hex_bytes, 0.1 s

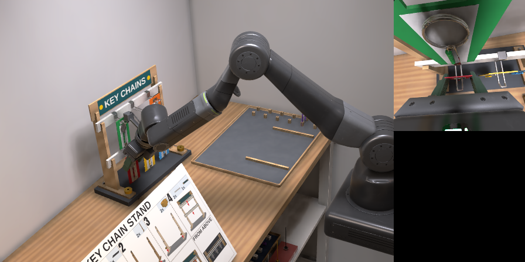R -287 1004 1527, -44 84 31, 58 1 81, 51. Base. Camera 1107, -4 51 86, 100 8 0

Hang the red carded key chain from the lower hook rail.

8008008008008008006D0800800800
